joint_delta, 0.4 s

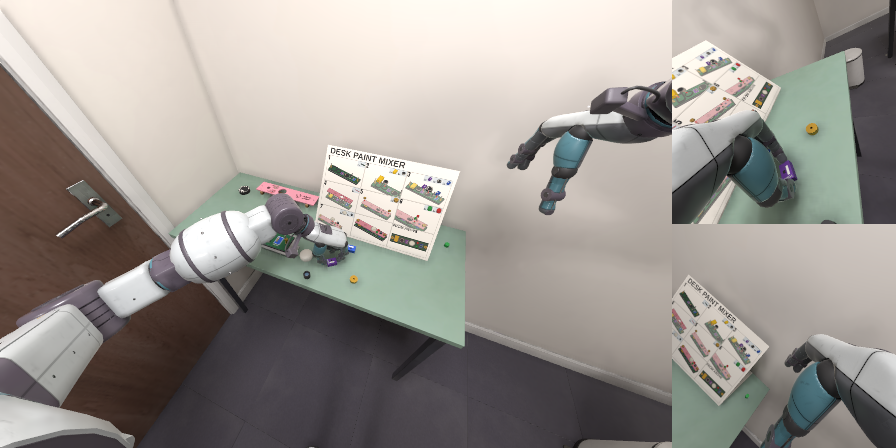R joints 78 67 -35 128 -116 93 -132, 616 -318 371, 0 0 -100, 100 0 0, 119, tips 21 -14 152, 30 130 154, 6 130 155. L joints 55 45 -48 114 63 -63 -17, 595 91 24, 1 1 -100, -40 92 0, 15, tips 21 -33 153, 23 -83 155, 9 -54 93. Torso joints 483. Base. Head 9 48. Camera 192 12 646, 67 11 -74, 16 -99 0

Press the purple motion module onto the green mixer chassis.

L501500501501501498501485t501491498i502511498m500500495 B500500500 E500500
